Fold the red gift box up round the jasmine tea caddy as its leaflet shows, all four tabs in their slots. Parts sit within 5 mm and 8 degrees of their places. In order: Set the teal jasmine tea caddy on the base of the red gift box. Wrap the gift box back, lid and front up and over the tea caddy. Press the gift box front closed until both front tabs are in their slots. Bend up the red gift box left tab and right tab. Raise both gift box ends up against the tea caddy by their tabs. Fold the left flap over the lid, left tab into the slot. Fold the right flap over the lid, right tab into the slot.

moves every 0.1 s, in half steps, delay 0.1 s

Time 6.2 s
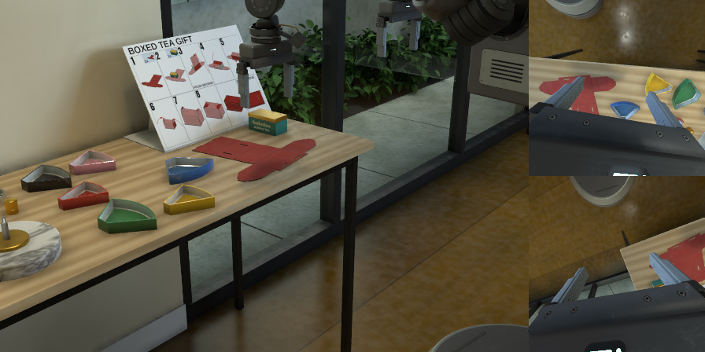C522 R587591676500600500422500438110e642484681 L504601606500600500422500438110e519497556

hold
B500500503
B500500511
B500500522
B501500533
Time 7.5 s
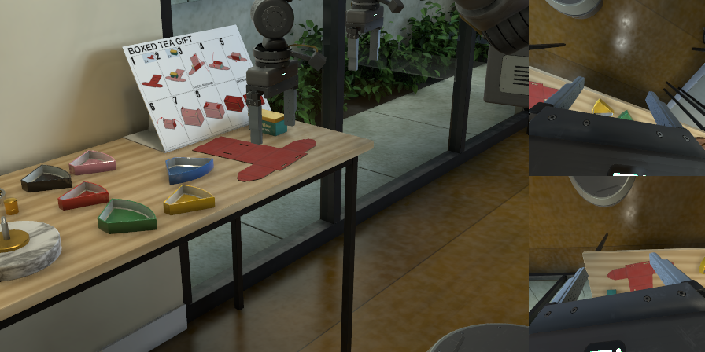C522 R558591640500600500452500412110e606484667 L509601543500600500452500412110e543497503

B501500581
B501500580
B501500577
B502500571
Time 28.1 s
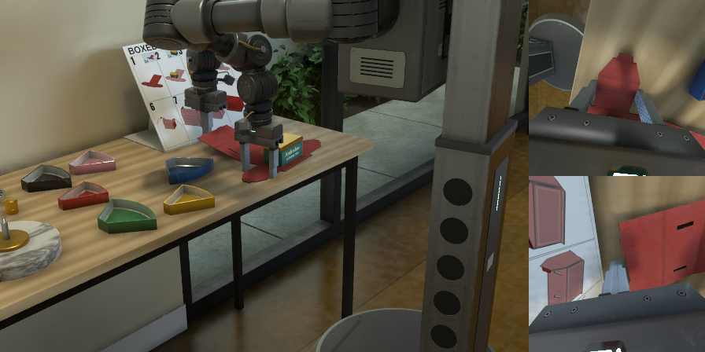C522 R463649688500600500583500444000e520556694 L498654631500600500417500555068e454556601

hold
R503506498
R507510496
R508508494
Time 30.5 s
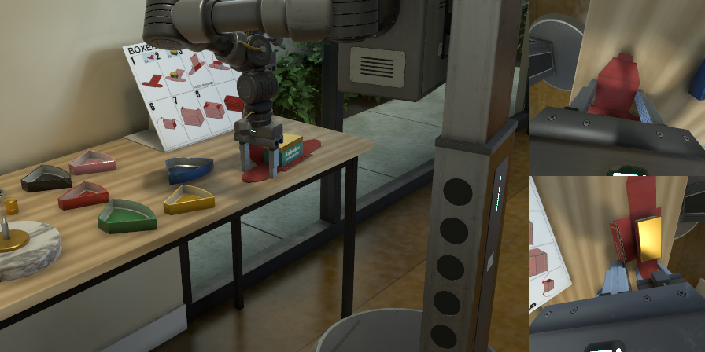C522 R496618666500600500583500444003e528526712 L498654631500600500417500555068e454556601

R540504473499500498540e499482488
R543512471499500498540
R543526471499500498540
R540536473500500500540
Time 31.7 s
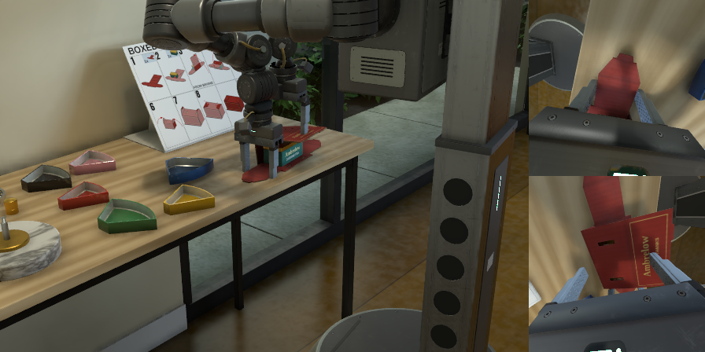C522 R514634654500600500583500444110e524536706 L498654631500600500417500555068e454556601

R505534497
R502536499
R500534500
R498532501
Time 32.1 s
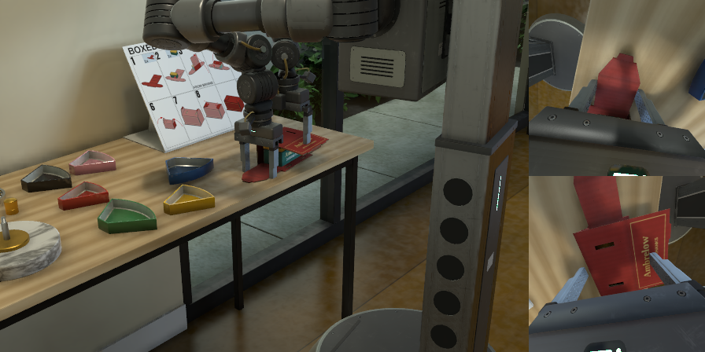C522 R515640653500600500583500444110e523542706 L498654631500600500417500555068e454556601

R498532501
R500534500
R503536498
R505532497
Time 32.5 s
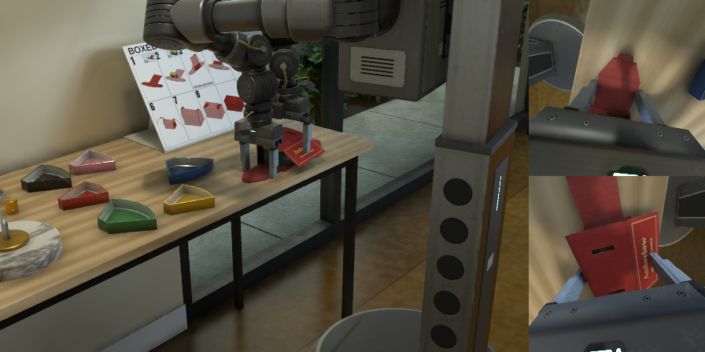C522 R516646653501600499583499445110e523547705 L498654631500600500417500555068e454556601

R503528498
R503526501
R501522502
R500516500
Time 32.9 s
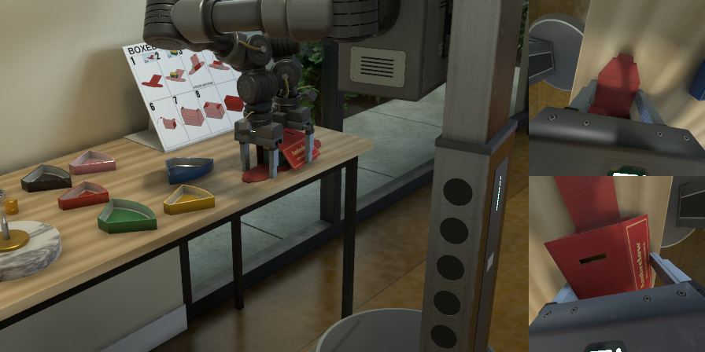C522 R517651652501600500583499444110e523552704 L498654631500600500417500555068e454556601

R498510501
hold
hold
hold
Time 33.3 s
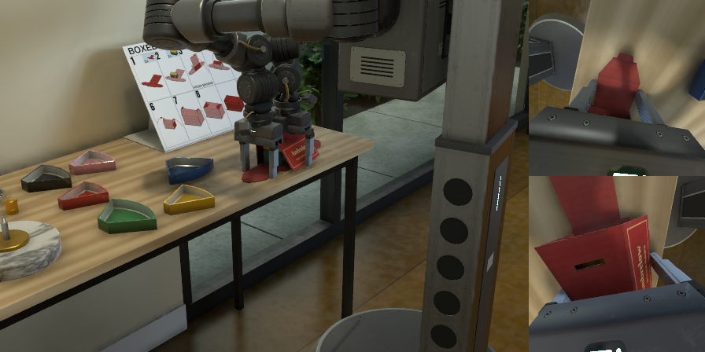C522 R517654652500600500583500444110e523554704 L498654631500600500417500555068e454556601

R497496502500500500490
R493492504500500500490
R488488508501500502490
R488488508
R490490507501500502491
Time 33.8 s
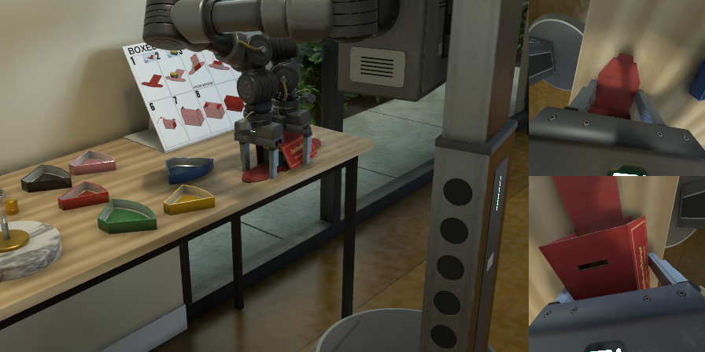C522 R516653653501600500583499445101e523553705 L498654631500600500417500555068e454556601

hold
R497496502
hold
hold
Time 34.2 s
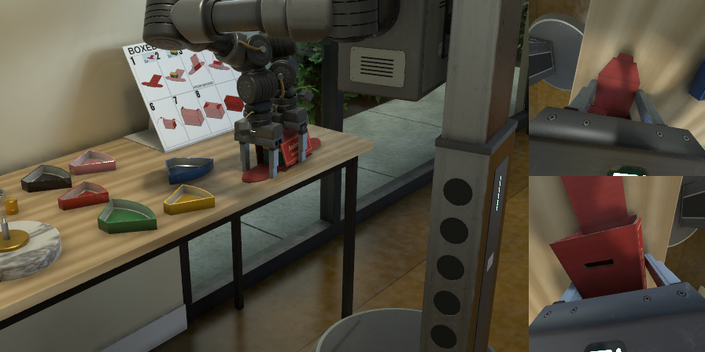C522 R514651653501600500583499445092e523552705 L498654631500600500417500555068e454556601

hold
R497500502499500503490
R495500503501500502490
R497502502500500500490
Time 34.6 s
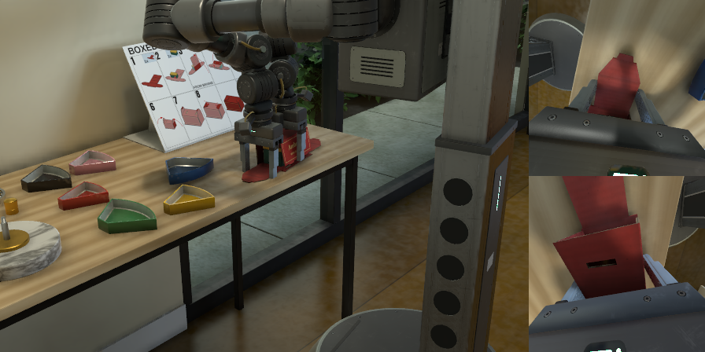C522 R514651654500600500583500444083e523552705 L498654631500600500417500555068e454556601

R498504501500500500490
R500506500
R500510500
R500512500e497500492 L498502501
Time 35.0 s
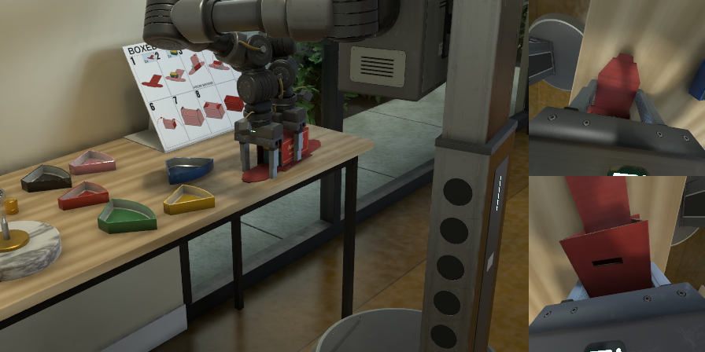C522 R514652654500600500583500444075e523552706 L498654631500600500417500555068e454556601

R500514500e498506494 L498500501
Re498502494
hold
hold
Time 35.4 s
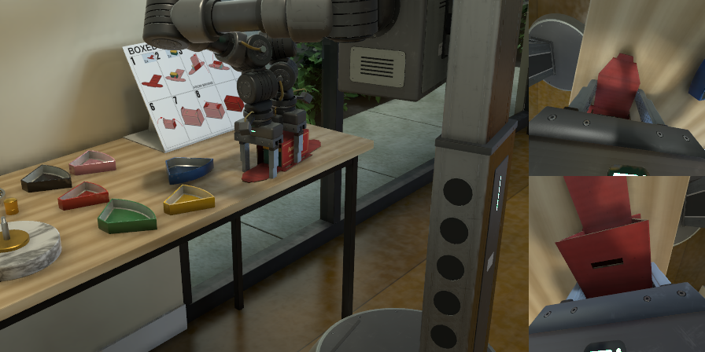C522 R513653654500600500583500444075e523552705 L498654631500600500417500555068e454556601

hold
L500500500500500500510
L500500500500500500509
R502504499
hold
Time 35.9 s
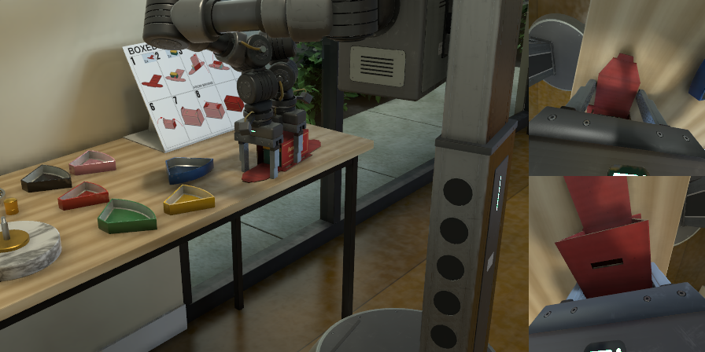C522 R513653654500600500583500444075e523552705 L498654631500600500417500555077e454556601

L500494500
L500472500502500499500
L499446506507500496500
L501420519523500484500
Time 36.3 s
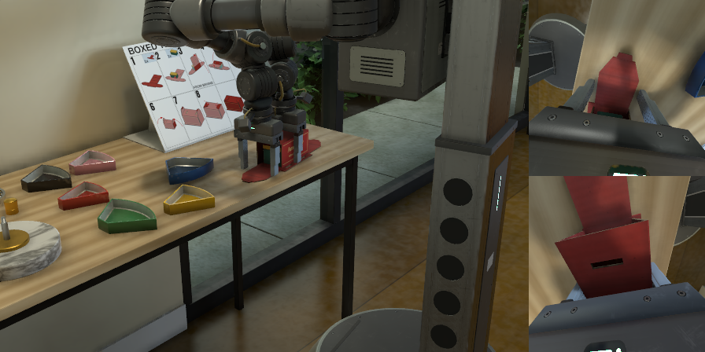C522 R513653654500600500583500444075e523552705 L498649631501600502417500555077e453552599

L503406537540500473500
L512412557550500466500
L523432566550502466500
L527470561538502474500
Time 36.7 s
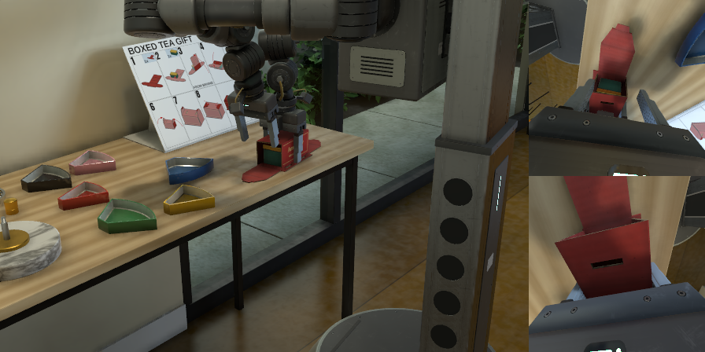C522 R513653654500600500583500444075e523552705 L500634639517595526417500555077e448547582

L523506545522500485500e498542475
L514526524510498493500e503536498
L507524510
R502502499 L501520502502500499500
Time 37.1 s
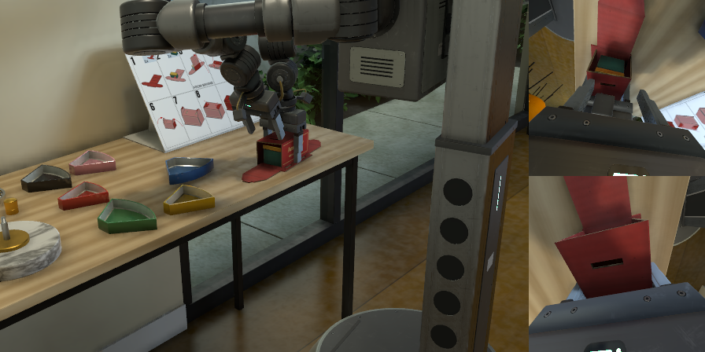C522 R513653654500600500583500444075e523552705 L503634647526588539417500555077e447554574

R502500499 L500518500
L500514500
hold
hold
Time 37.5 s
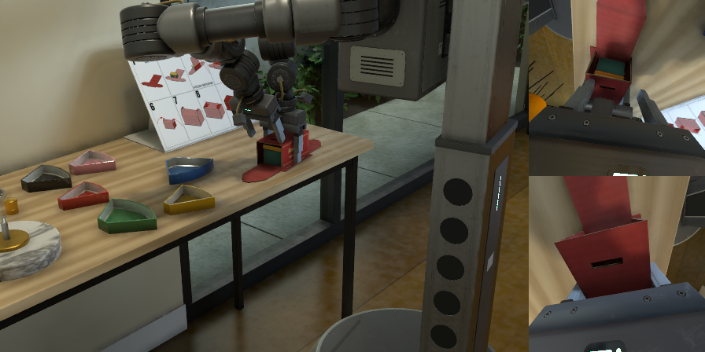C522 R514653654500600500583500444075e523552705 L504636647527588539417501556077e448557573

R500498500500498500494
R498498501
R497498502
hold
R498498501
R500498500
R502498499
hold
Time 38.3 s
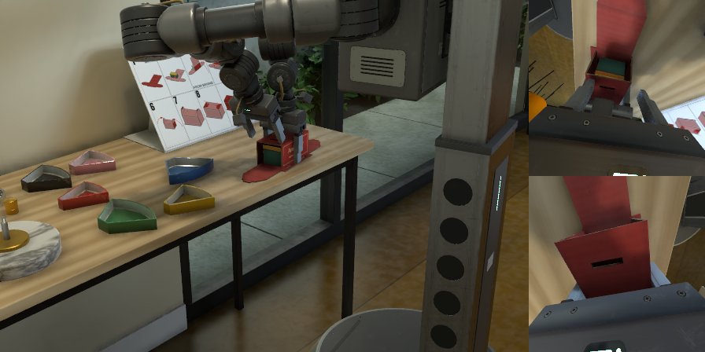C522 R513653654499600500583501445075e523552705 L504636647527588539417501555077e448557573

hold
R502498499499500498510 L500502500
L500496500
R502498499500500500500
hold
R501500502500500500490 L500502500
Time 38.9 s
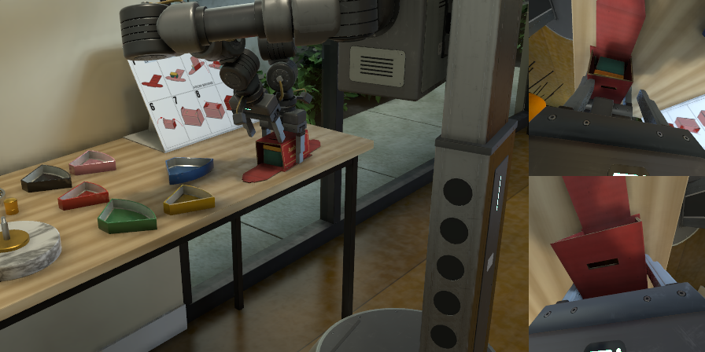C522 R514653654500600500583500445085e523552705 L503635647527588539417501555077e448556574

R501500502500500500490 L500506500
R498500501500500500490 L500508500
R500500500 L500506500
L500506500
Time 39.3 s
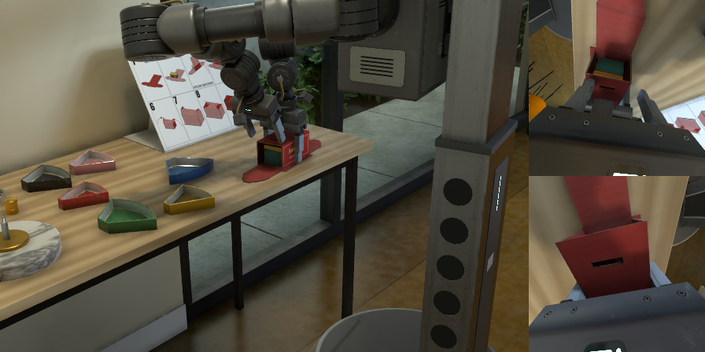C522 R514653654500600500583500445076e523552705 L504636647526588539417500556077e448557574

R498500501 L500508500
hold
hold
L498508501
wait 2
L500500500500500500500
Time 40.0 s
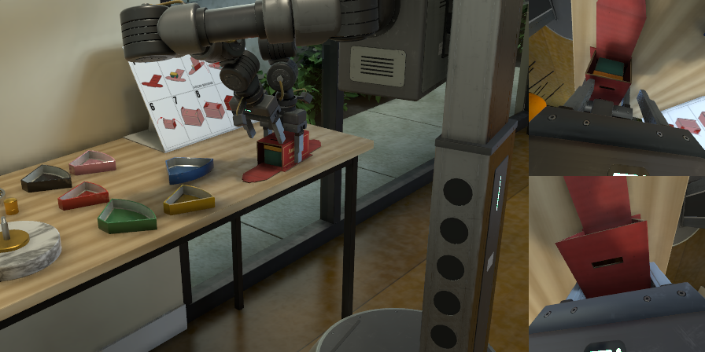C522 R514653654500600500583500445076e523552705 L504636647527588539417501556077e448557573

hold
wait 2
L500500500500500500500
hold
hold
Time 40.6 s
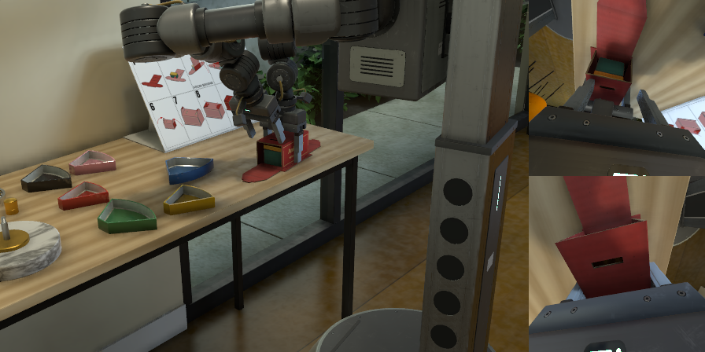C522 R514653654500600500583500445076e523552705 L504636646528588539417502556077e448557573

hold
R500500500500500500508 L500500500500500500508
hold
hold
hold
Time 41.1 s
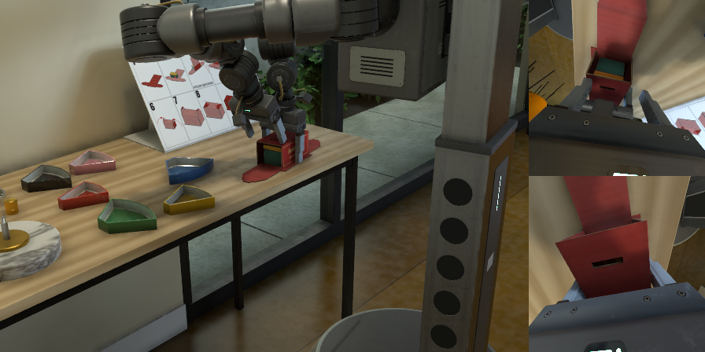C522 R513653654500600500583500445084e523552705 L504636646528588539417502556085e448557573

R503498505 L498498497
R520490525 L490488485499500506500
R538482552 L479482466495504511500
R557474580500494500500 L463492438487518521500
R569474598502484499500 L451510417481536530500
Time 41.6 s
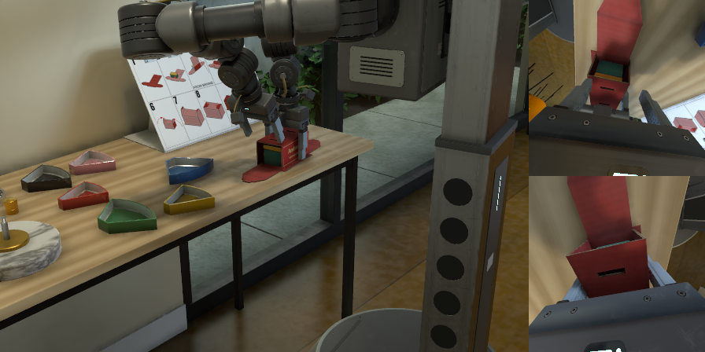C522 R518651661500600500584500445084e527549715 L501634642524590537418499557085e447552570

R575480606503462498500 L454520418480558538500
R572486603504440495500e552468581 L462522429481576540500e500470529
R560492588506420491500 L468522439481586537500e502472542
R548494571509408489500 L470522441478590532500e503480547
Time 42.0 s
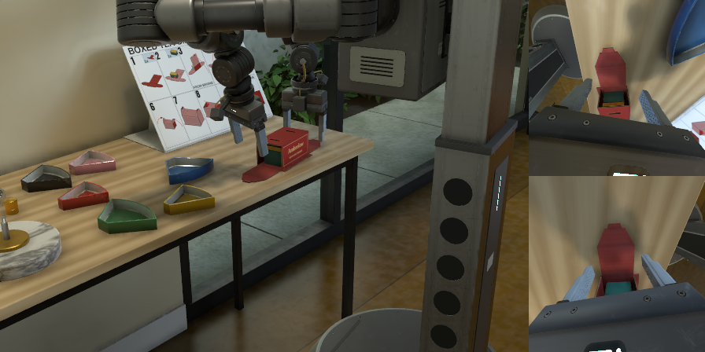C522 R530647678501600502594500465084e535545728 L493637628514597520442491581085e447548571

R539494558510402486500 L471522440476588526500e505486547
R536494553509400482500 L471522440474588522500
R535496551507402478500 L471520440472588519500
R535496551506404477500 L473518446467586515500e515490572
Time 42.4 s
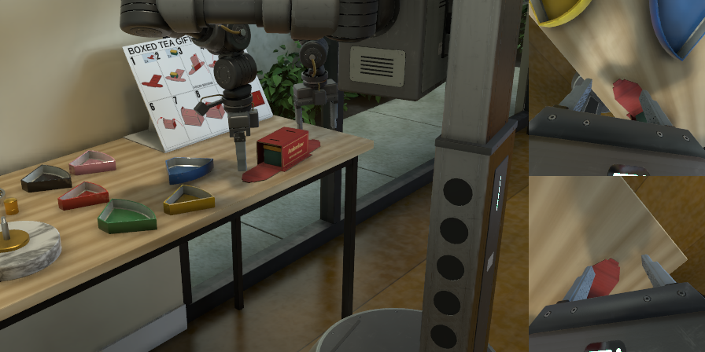C522 R539646691506599510595491529084e538541733 L487642617501600500501500600085e448545579

R531502546510412472500 L478524457459576514500e528486609
R524512535514428471500 L484528470457560515500e542494633
R511522517515456475500 L494530485467534512500e539506611
R501522502513482487500 L499524496484514508500e529512572
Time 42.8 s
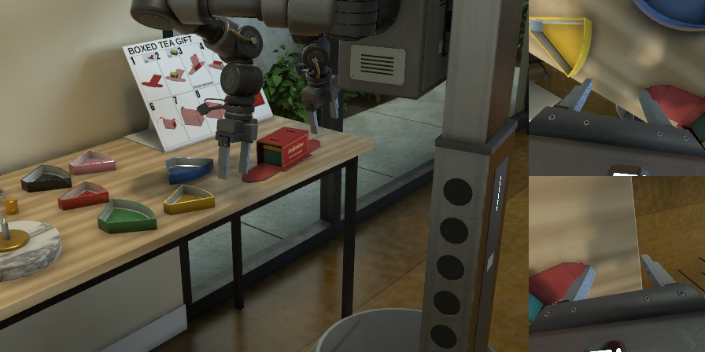C522 R545646700515596522560474576084e536540730 L483646608486597478549526583085e452543597

R498514494 L500514500495502503500e514508531
L502508499
hold
hold
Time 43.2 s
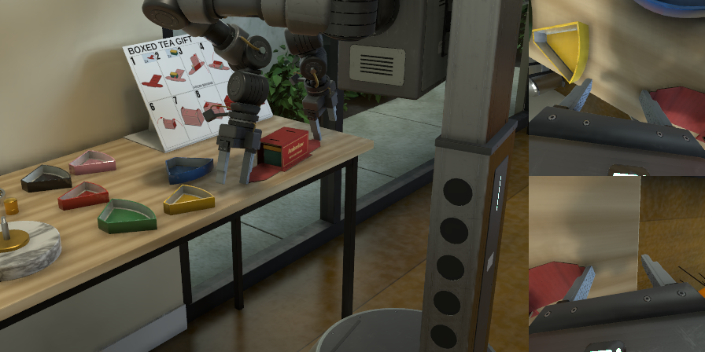C522 R545649700519594529552466578084e532543725 L483649607481594472553534578085e456545606

L501500502
R496500498 L502500503
R495500496 L503500508
R493500493 L504500509
